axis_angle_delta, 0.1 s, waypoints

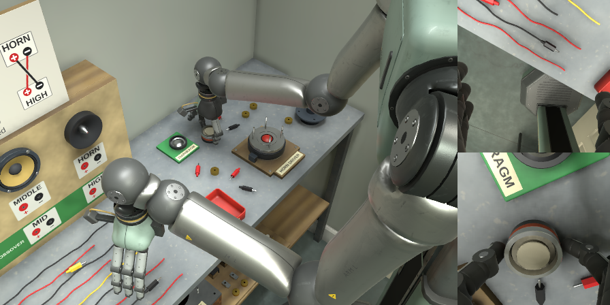R 529 -362 27, 0 -1 -100, 71 -71 0, 58, tips 0 -38 145, 23 89 140, 0 37 146, -23 85 143. L 501 194 201, 0 0 -100, 0 -100 0, 126, tips 0 76 145, 23 -74 147, 0 -74 147, -23 -74 147. Base. Camera 226 616 1001, 17 -67 -72, -97 -25 1

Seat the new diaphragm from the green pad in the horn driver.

right position: 1.1 1.0 2.1; rotation: -0.15 0.69 -0.71 0.4; gripper: 6.8; thumb: 0.0 -0.6 0.0; index: 0.0 0.9 -0.7; middle: 0.0 0.6 0.0; ring: 0.0 1.4 -1.0
left position: -0.1 0.0 0.0; rotation: -0.30 -0.95 0.05 0.1
base: 0.0 0.0 0.0
